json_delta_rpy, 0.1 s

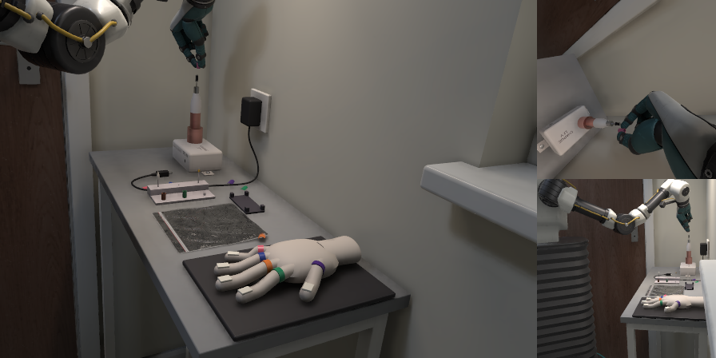R 673 -152 232, 34 -17 -92, 25 96 -8, 0, tips 15 37 124, 16 56 125, 6 44 69, -10 41 61, -21 40 55. Base. Camera -149 -781 345, 83 44 -34, 49 -87 9

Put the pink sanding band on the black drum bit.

{"arm": {"position": {"x": 4.1, "y": 3.8, "z": -3.5}, "rotation": {"roll": 0.0, "pitch": -0.1, "yaw": -0.4}}}
